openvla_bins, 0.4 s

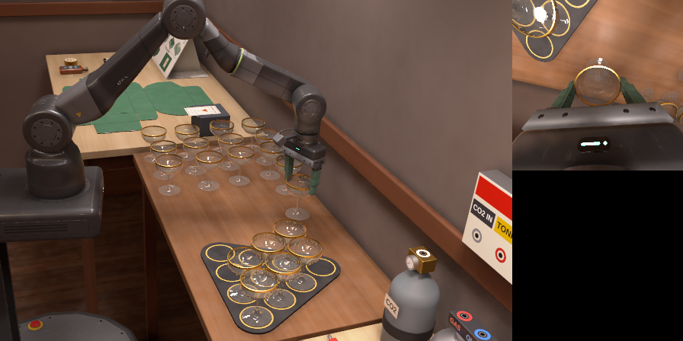R 117 33 1625, -6 89 46, -66 -38 65, 81. Base. Camera 908, 6 -89 -45

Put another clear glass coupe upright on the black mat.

165 159 69 126 148 136 179 128 128 128
